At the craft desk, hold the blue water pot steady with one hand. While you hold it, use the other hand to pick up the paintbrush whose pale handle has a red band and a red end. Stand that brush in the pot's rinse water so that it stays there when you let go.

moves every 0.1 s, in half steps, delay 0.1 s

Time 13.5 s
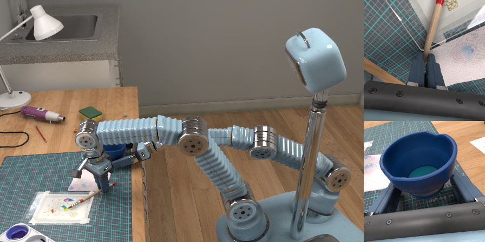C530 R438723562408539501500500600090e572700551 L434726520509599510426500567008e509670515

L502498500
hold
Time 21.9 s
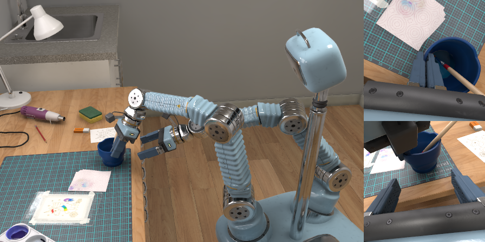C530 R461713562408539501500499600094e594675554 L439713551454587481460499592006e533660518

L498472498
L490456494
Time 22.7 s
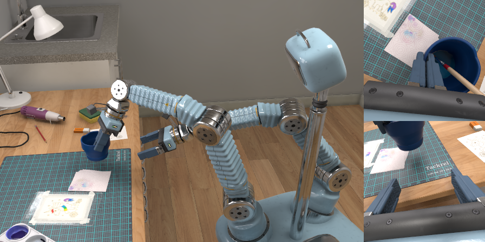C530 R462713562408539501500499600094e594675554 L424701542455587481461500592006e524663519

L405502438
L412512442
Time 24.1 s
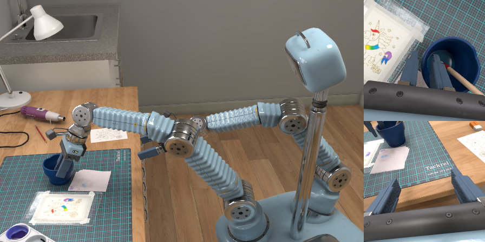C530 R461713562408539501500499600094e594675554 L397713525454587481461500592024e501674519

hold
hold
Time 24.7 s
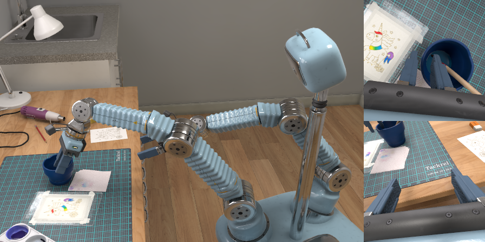C530 R461713562408539501500499600094e594675554 L397707525454587481461500592026e501674519

L546396500
L570408499
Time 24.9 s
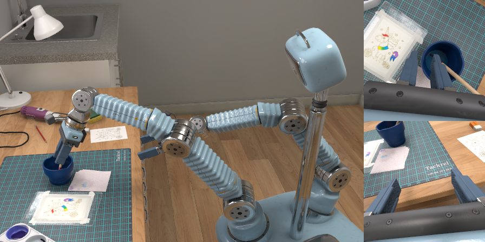C530 R461713562408539501500499600094e594675554 L399697525454587481461500592026e499675521

L584436498
L584464500
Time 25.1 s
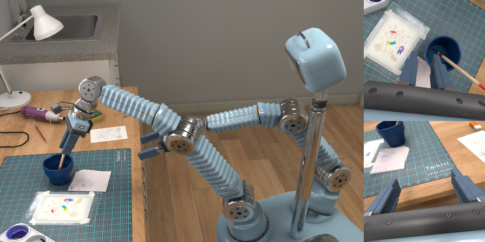C530 R462713562408539501500499600094e594675554 L406689524454587481461500592026e503673521

R502498500 L570484499
L552492498
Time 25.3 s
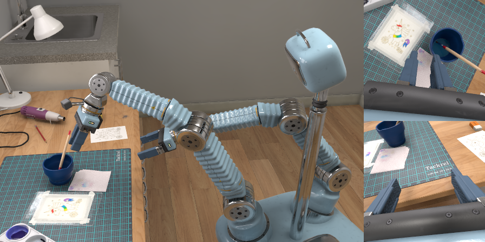C530 R462713562408539501500499600094e594675554 L412687525454587481461500592026e511668519

L530498499
hold
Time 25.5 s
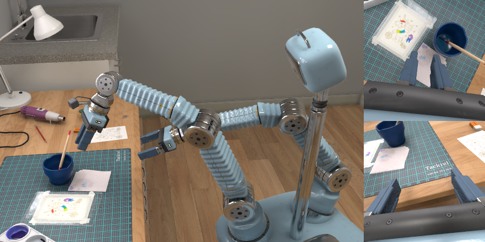C530 R461713562408539501500499600094e594675554 L418686524454587481461500592026e517665518

L504496500
hold
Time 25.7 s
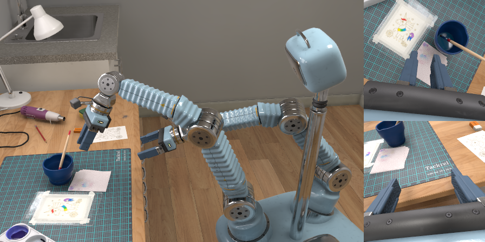C530 R461713562408539501500499600094e594675554 L419686525454587481461500592026e519665518

hold
hold
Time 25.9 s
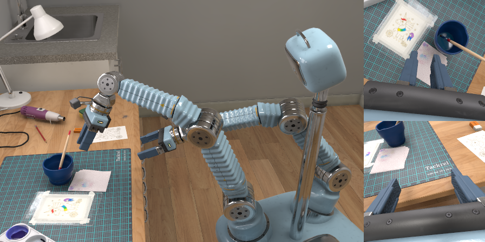C530 R461713562408539501500499600094e594675554 L419686525454587481461500592026e518665518

hold
hold
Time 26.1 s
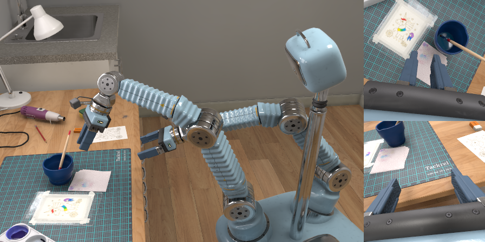C530 R461713562408539501500499600094e594675554 L419686525454587481461500592026e518665518

hold
hold
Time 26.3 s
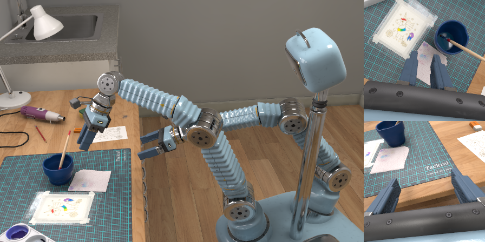C530 R461713562408539501500499600094e594675554 L419686525454587481461500592026e518665518

hold
hold
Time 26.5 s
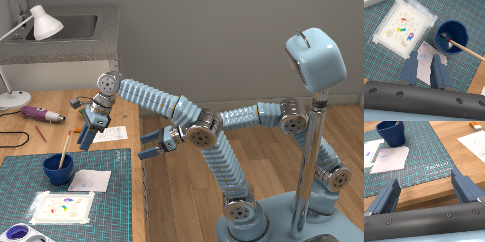C530 R461713562408539501500499600094e594675554 L419686525454587481461500592026e518665518

hold
hold
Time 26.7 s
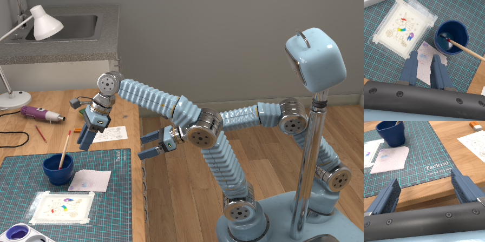C530 R461713562408539501500499600094e594675554 L419686525454587481461500592026e518665518

hold
hold
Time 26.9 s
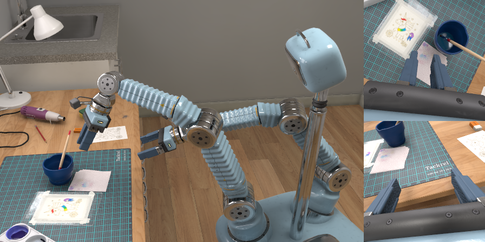C530 R461713562408539501500499600094e594675554 L419686525454587481461500592026e518665518

hold
hold
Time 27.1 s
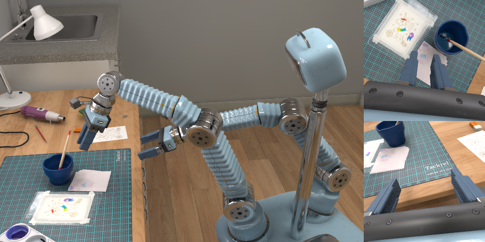C530 R461713562408539501500499600094e594675554 L419686525454587481461500592026e518665518

done
